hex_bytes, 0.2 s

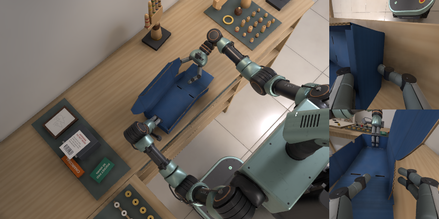R 83 1336 705, -63 43 -65, -77 -19 61, 60, tips 0 -39 145, 12 38 146, -12 39 147. L -56 1386 466, 30 86 40, -54 50 -68, 3, tips 0 -6 139, 12 -26 145, -12 -26 145. Base. Camera 1402, -1 93 37, 100 1 0

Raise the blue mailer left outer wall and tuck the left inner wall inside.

86C7C469278E7A78AD9828008388018007C58008007C28008017FC801800800800FFF800800800800800800800800800800800800
